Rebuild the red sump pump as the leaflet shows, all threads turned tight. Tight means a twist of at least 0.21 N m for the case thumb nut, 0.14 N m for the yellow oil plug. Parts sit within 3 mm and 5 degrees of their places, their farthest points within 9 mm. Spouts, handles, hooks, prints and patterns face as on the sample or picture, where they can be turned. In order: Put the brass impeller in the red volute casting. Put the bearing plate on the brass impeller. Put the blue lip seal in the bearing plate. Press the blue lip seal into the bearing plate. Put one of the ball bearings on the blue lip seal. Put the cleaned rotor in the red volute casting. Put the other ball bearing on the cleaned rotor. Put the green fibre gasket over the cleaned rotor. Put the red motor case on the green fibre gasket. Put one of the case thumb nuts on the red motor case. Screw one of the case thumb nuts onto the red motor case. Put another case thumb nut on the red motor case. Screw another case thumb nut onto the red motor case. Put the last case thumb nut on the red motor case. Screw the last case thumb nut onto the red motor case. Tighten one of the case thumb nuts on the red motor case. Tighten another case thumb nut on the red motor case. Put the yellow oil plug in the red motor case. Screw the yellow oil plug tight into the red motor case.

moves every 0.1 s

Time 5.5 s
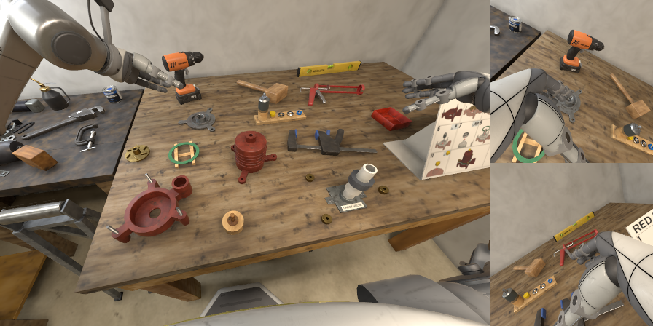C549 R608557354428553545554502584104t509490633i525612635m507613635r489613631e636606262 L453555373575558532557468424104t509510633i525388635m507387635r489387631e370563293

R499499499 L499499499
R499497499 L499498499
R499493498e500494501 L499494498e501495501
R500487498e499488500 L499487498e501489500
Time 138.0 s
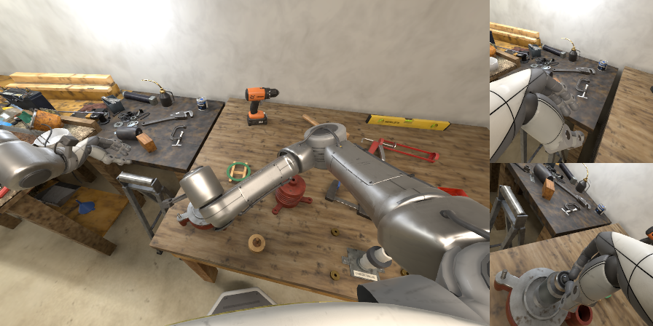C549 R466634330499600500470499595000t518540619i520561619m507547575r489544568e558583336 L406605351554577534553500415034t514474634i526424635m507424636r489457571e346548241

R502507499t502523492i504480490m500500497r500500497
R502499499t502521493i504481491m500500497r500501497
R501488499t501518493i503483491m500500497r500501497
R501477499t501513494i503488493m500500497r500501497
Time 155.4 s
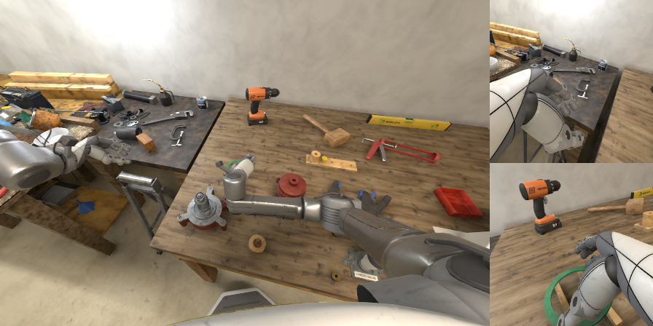C549 R494657383462571559578490562104t508486632i525624628m506625628r488614631e574623305 L406605350554577534553500415034t514474634i526424635m507424636r489457571e347548239

hold
Rr500499500
Rr502498501
hold
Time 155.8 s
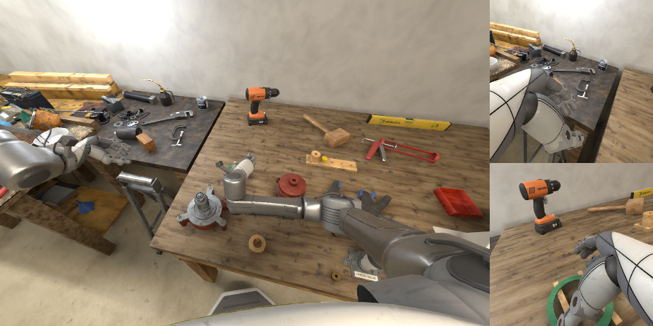C549 R494657383462571559578490562104t508486632i525624628m506625628r488614631e574623305 L406605350554577534553500415034t514474634i526424635m507424636r489457571e347548239

hold
Rt499495498r499506498
Rt499494498r499506498
hold
Rr500505498
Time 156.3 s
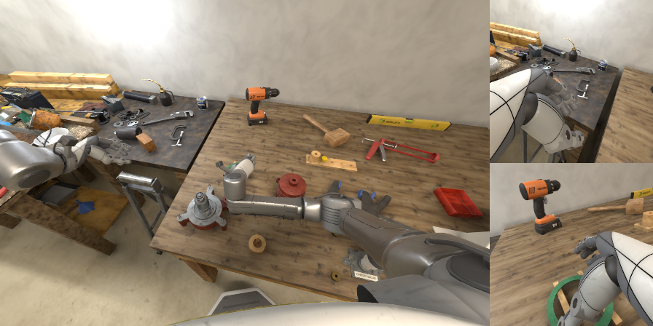C549 R494657383462571559578490562104t508481630i525624628m506625628r488619630e574623305 L406605350554577534553500415034t514474634i526424635m507424636r489457571e347548239

hold
hold
hold
hold
hold
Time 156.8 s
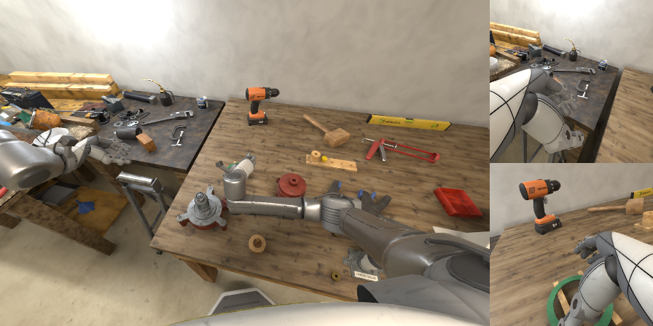C549 R494657383462571559578490562104t508481630i525624628m506625628r488623628e574623305 L406605350554577534553500415034t514474634i526424635m507424636r489457571e347548239

R500505499
R499510499
R499512499
R500511499
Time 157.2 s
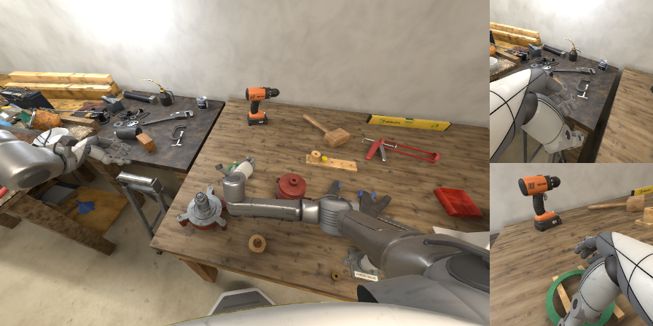C549 R493661383462571559578490562104t508481630i525624628m506625628r488623628e573624304 L406605350554577534553500415034t514474634i526424635m507424636r489457571e347548239

R501510499
R501507499
R501504499
hold
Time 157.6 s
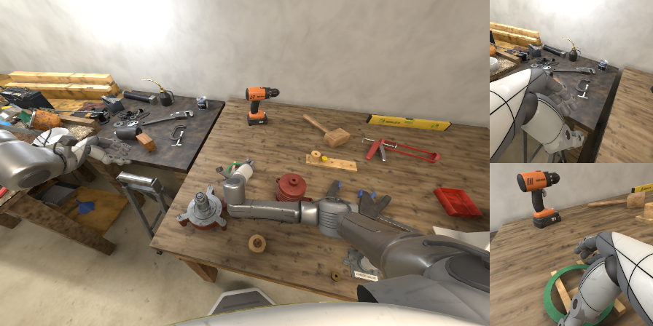C549 R493665383462571559578490562104t508481630i525624628m506625628r488623628e572625303 L406605350554577534553500415034t514474634i526424635m507424636r489457571e347548239

hold
hold
Rt501509503r501494502
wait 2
Rr500494502
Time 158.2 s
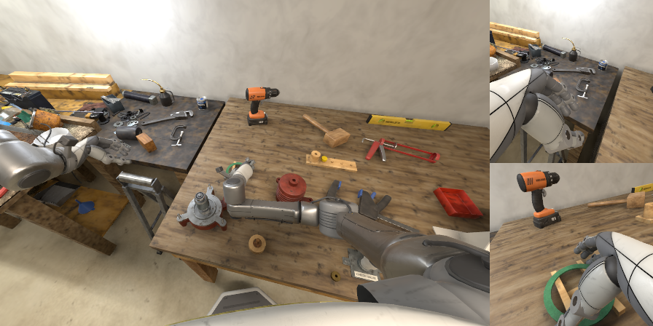C549 R493665383462571559578490562104t509488632i525624628m506625628r489618630e572625303 L406605350554577534553500415034t514474634i526424635m507424636r489457571e347548239

hold
hold
Rt500502501
hold
Rt500503501r500498500
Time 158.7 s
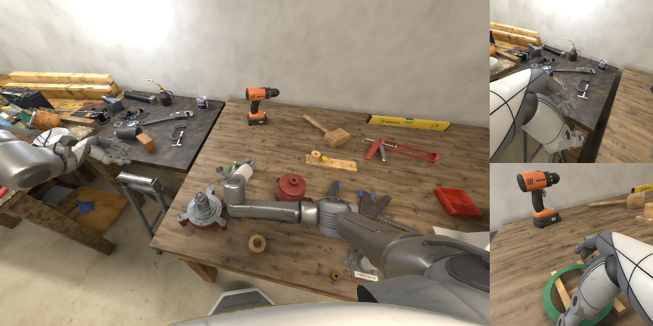C549 R493665383462571559578490562104t508487632i525624628m506625628r489615631e572625303 L406605350554577534553500415034t514474634i526424635m507424636r489457571e347548239

hold
hold
R501496499e500497504
R501492499e501496505
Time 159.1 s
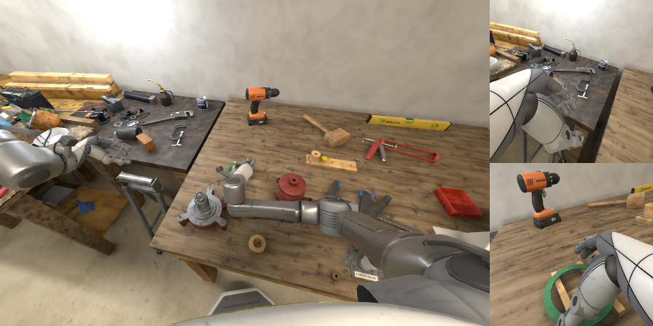C549 R493664383462571559578490562104t509488632i525624628m506625628r488616630e572625303 L406605350554577534553500415034t514474634i526424635m507424636r489457571e347548239

R501488499e501496504
R501485499
R501485499
R501488499
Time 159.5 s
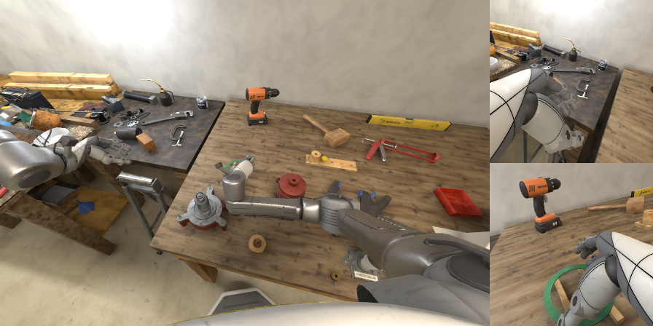C549 R493658383462571559578490562104t509488632i525624628m506625628r488616630e573623305 L406605350554577534553500415034t514474634i526424635m507424636r489457571e347548239

R501493499
hold
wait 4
R501500499
hold
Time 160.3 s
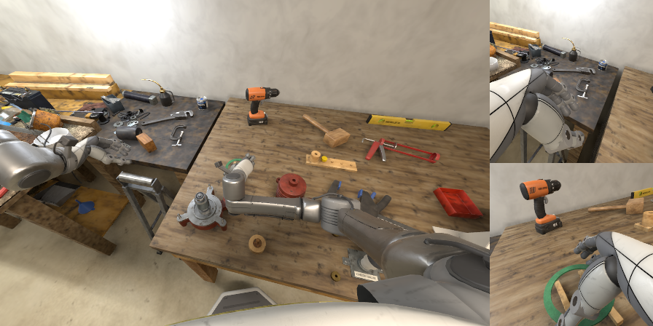C549 R493658383462571559578490562104t509488632i525624628m506625628r488616630e573623305 L406605350554577534553500415034t514474634i526424635m507424636r489457571e347548239

hold
hold
R500489495500499500500
R497479491500497500500e504495505
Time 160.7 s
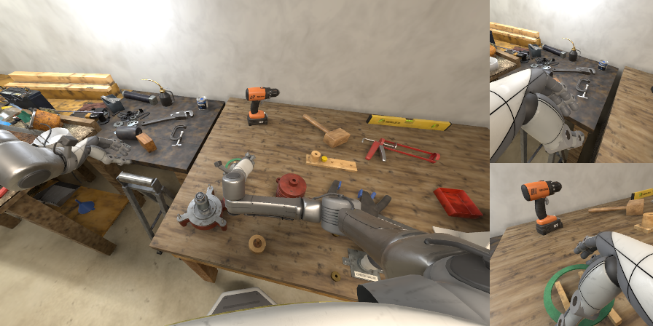C549 R493656382461571559577490563104t509488632i525624628m506625628r488616630e574623305 L406605350554577534553500415034t514474634i526424635m507424636r489457571e347548239

R495469488500495500500e505492508
R494462486500495500500e505492508
R492459484500494501500e502492509
R492459484500494500500e501491509
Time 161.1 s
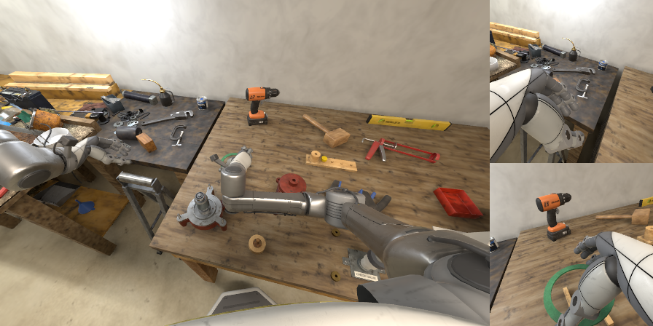C549 R490641377456571556572490568104t509488632i525624628m506625628r488616630e576620308 L406605350554577534553500415034t514474634i526424635m507424636r489457571e347548239

R493459484500494500500e499490510
R492459484500494500500e497490511
R490462481500494500500e494492510
R488466477500493500500e491494508
